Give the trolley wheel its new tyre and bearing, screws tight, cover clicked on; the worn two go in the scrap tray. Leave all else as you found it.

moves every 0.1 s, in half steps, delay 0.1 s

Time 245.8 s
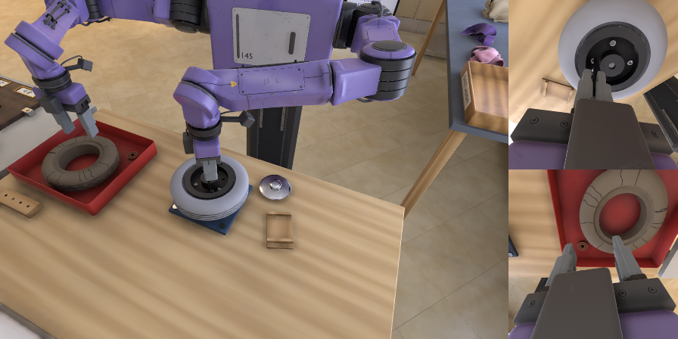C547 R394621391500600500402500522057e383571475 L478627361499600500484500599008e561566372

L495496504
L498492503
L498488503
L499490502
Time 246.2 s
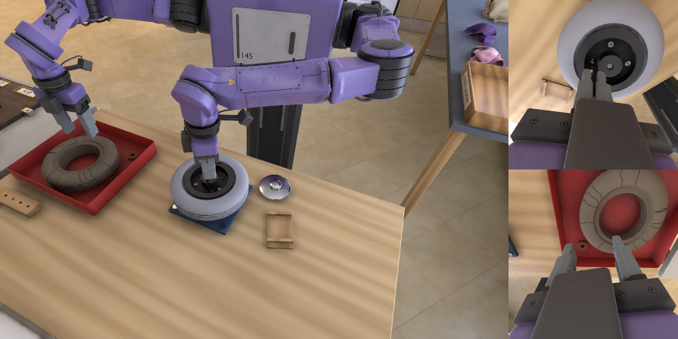C547 R394621391500600500402500522057e383571475 L477626361499600500483500599008e560565372

hold
hold
hold
L504498501500486500500
L507498500500472500500e506496499
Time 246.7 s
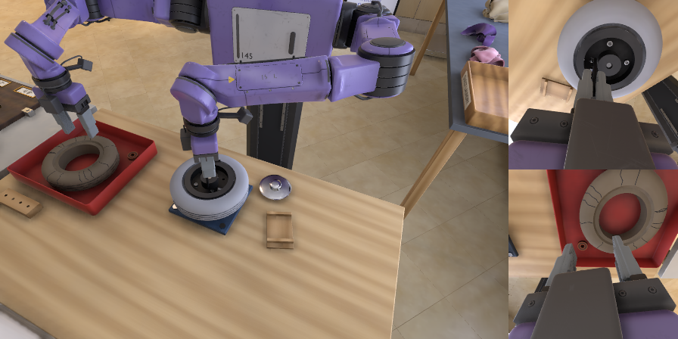C547 R394621391500600500402500522057e383571475 L477625362499600500483500599008e560565372

L513500499500462500500
L513500499501456498500
L514500498501454498500
L513500499501454498500
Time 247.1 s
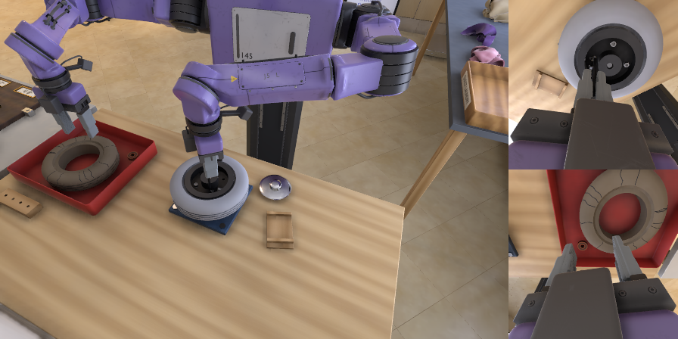C547 R394621391500600500402500522057e383571475 L478625361499600500467500594008e562563372

L512500501500454500500
L513500499500456500500e512486501
L513500499500454500500e512488501
L513498499500456500500e512488501
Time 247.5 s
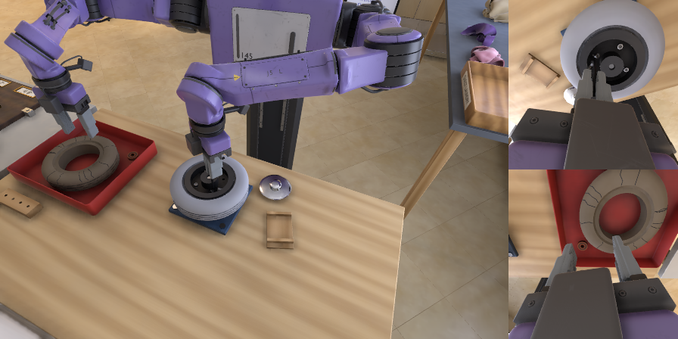C547 R393621391500600500402500522057e383571475 L480625361500600500444500583008e563560373

L510498500500468500500
hold
hold
L500500500
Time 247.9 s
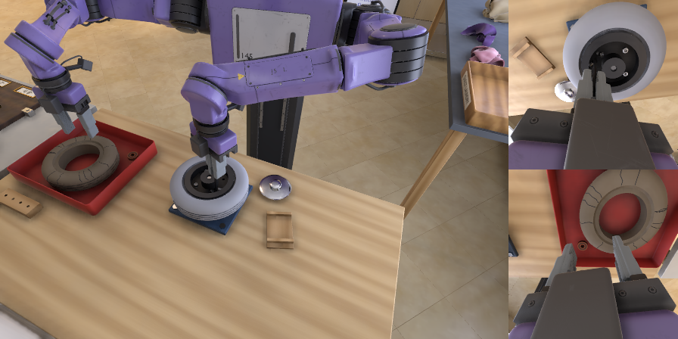C547 R394621391500600500402500522057e383571475 L482625361500600500429500571008e564559373

hold
hold
L500504500
L499510502
L499514502
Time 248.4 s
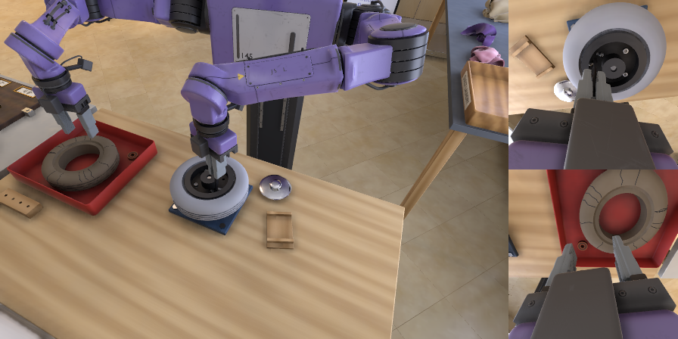C547 R394621391500600500402500522057e383571475 L482625361500600500429500570008e564558373

L500514500
L500514500
L500512500500498500500
L502508501500492500500
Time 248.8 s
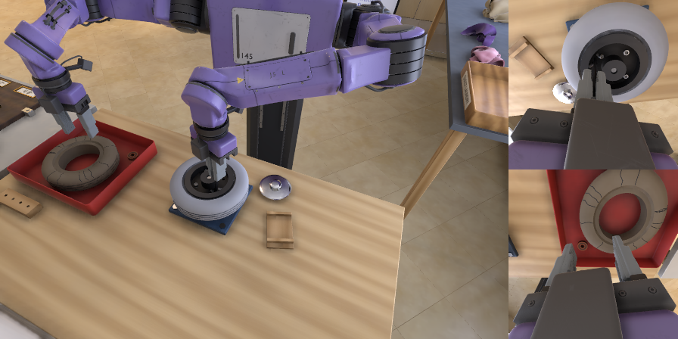C547 R394621391500600500402500522057e383571475 L481627361500600500429500570008e564559373

L502504501500482500500
L502502501500476500500
L502500501500474500500
L502500501500472500500e502494501
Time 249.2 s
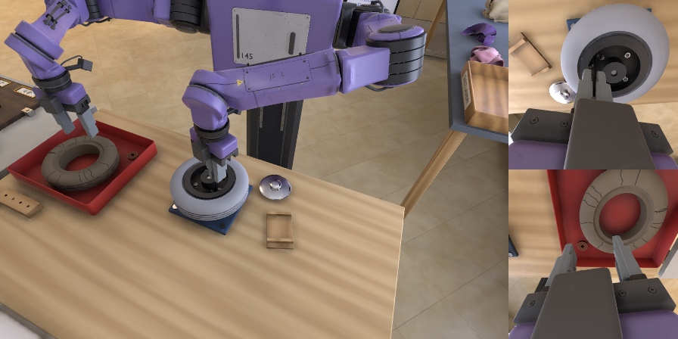C547 R394621391500600500402500522057e383571475 L482629362500600500424500565008e564559373

L502500501500472500500
L502500501500470500500
L502500501500470500500
L502500501500470500500
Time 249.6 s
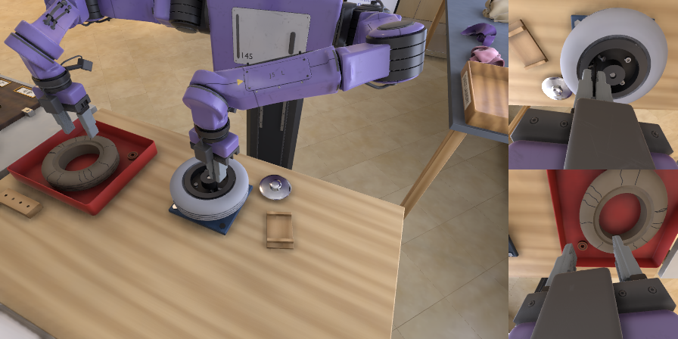C547 R394621391500600500402500522057e383571475 L482629362500600500415500552008e563558373

L502500501500470500500
L500498500500470500500e499494502
L500498500500470500500
L500500500500470500500
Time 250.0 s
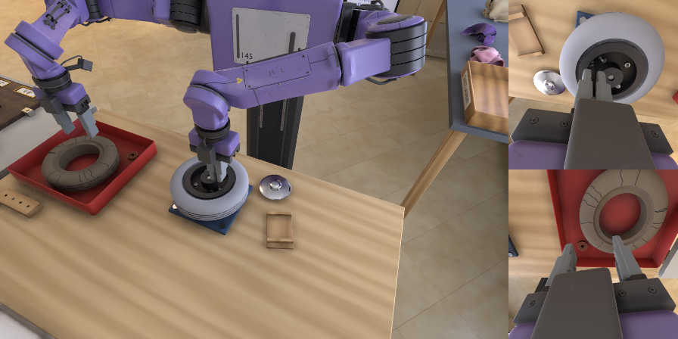C547 R394621391500600500402500522057e383571475 L482629362500600500407500538008e563556373

L502500501500470500500
L502500501500472500500
L502500501500472500500
L500498500500480500500
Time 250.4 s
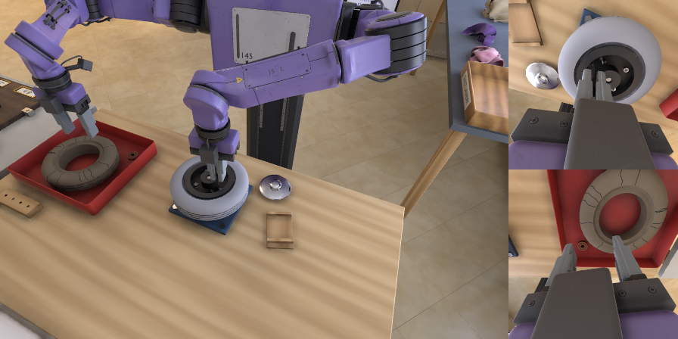C547 R394621391500600500402500522057e383571475 L482629362500600500402500522008e563554374

hold
L500500500
hold
hold
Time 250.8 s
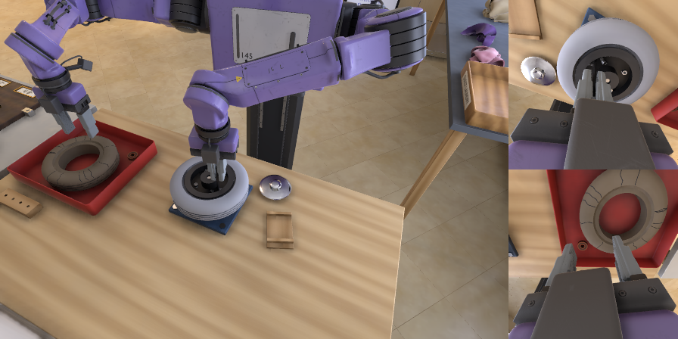C547 R394621391500600500402500522057e383571475 L482629362500600500401500513008e562553374

L500500500500516500500
L498500499500530500500e503516495
L498498499500544500500
L498500499500548500500
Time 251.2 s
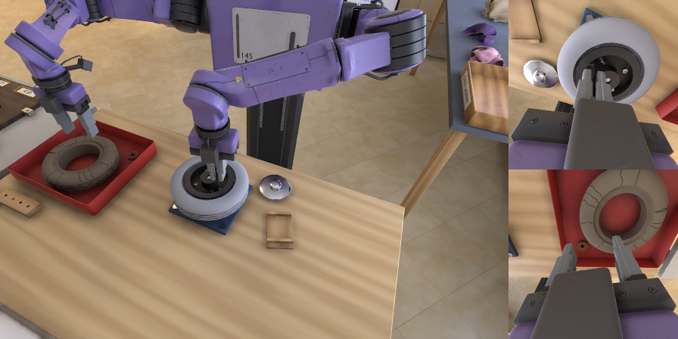C547 R394621391500600500402500522057e383571475 L482629362500600500403500522008e562554374

L497498500500550500500
L499500502500550500500e505522493
L499500502500552500500
L500500500499550502500
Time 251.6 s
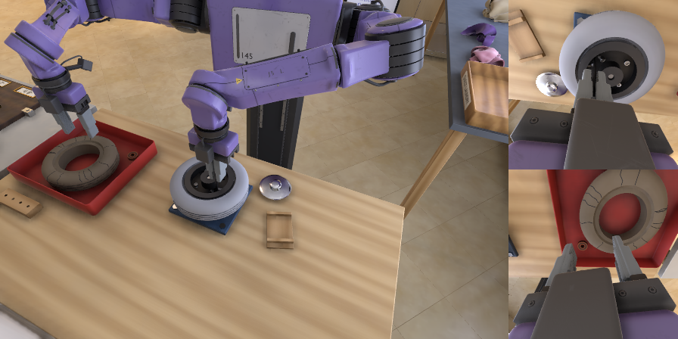C547 R394621391500600500402500522057e383571475 L481629362500600500412500548008e563557373

L502500501500546500500
L502500501500540500500
L502500501
L503500500500510500500
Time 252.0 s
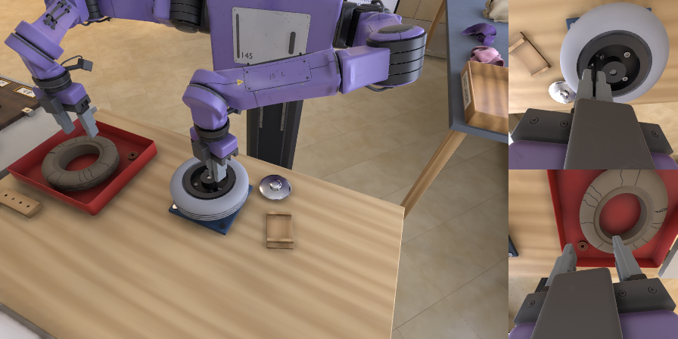C547 R394621391500600500402500522057e383571475 L482629362500600500427500568008e564559373

L503500500500496500500
L504500501500488500500
L502500501500480500500e504498501
L502500501500476500500
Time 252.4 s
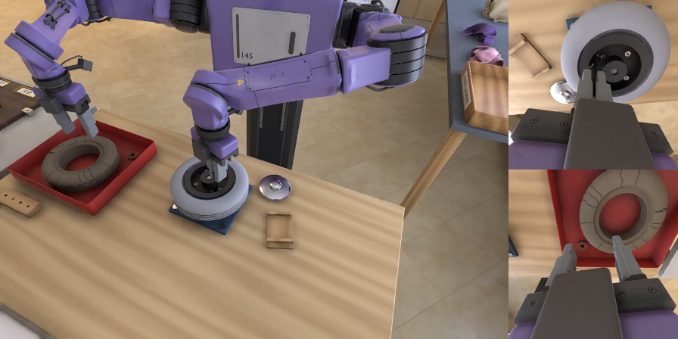C547 R394621391500600500402500522057e383571475 L482629362500600500426500567008e564559372

L502500501500472500500
L502498501500470500500
L500498500500470500500
L500498500500470500500
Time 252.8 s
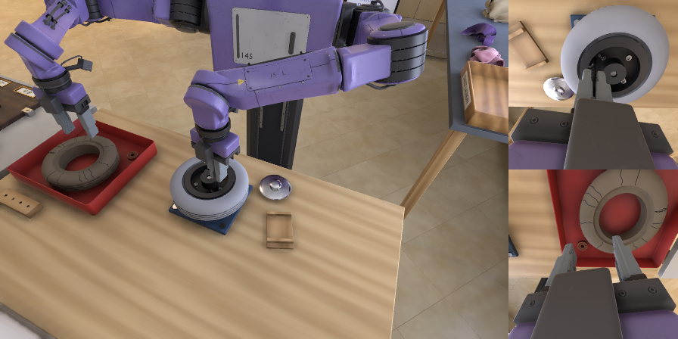C547 R394621391500600500402500522057e383571475 L482629362500600500417500555008e564558373

L500500500500470500500e499494502
L502500501500470500500
L502500501500470500500
L502500501500470500500
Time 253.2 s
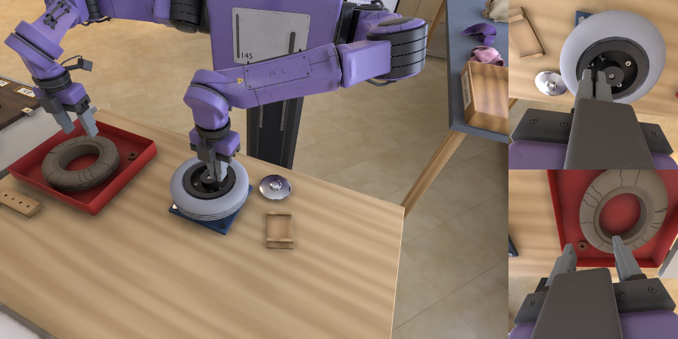C547 R394621391500600500402500522057e383571475 L482629362500600500409500541008e564556373

L500500500500470500500
L500500500500470500500
L500500500500478500500
hold
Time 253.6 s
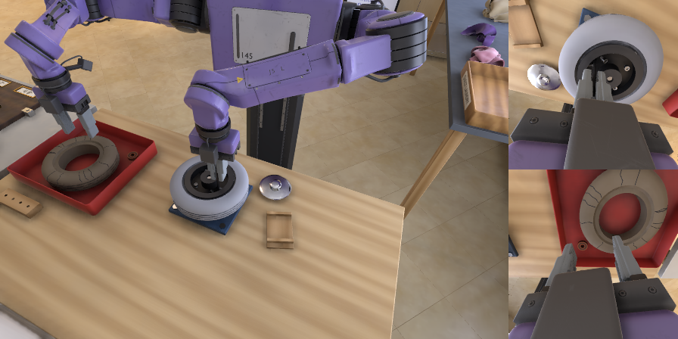C547 R394621391500600500402500522057e383571475 L482629362500600500403500525008e563555374

hold
hold
hold
L502500501500484500500e503500500
L503500500500468500500
